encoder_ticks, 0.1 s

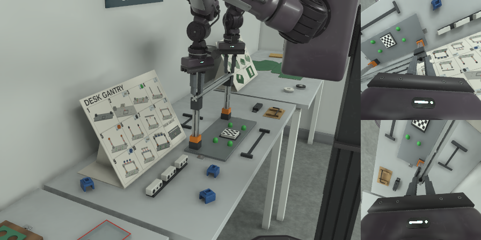R joints 121 53 -127 120 -71 10 31, 412 -238 1016, 0 0 -100, 85 53 0, 19. L joints 116 28 -119 115 -66 14 -33, 412 93 1017, 0 0 -100, 47 88 0, 19. Torso joints 797. Base. Camera -75 1174 1399, 42 -82 -39, -89 -46 2
3426,2651,602,3418,1239,2160,2401,19,3364,2362,699,3362,1297,2203,1673,19,797,0,0,2048

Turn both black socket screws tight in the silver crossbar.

3453,2641,568,3422,1260,2170,2083,19,3331,2376,737,3362,1262,2180,1990,19,797,0,0,2048
